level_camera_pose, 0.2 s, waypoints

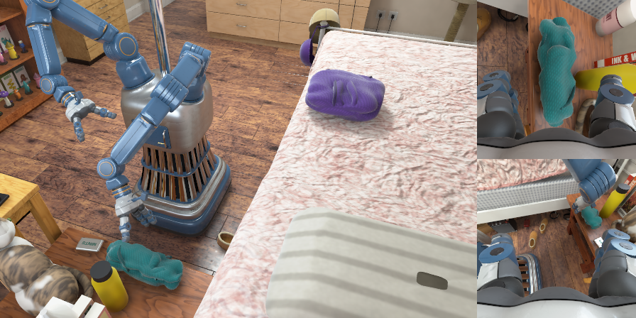R -524 748 1022, 73 48 -49, -58 5 -81, 115, tips 0 -72 116, 15 70 117, -15 70 117. L -337 935 699, 38 73 -57, -28 -50 -82, 115, tips 0 72 116, 15 -71 117, -15 -71 117. Camera 1084, 0 67 74, 100 0 0
R369687506573548451442505419115t500500500i500500500m500500500 L416734425538573443472450418115t500500500i500500500m500500500

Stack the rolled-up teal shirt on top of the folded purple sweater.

L416737422538573443472450418115
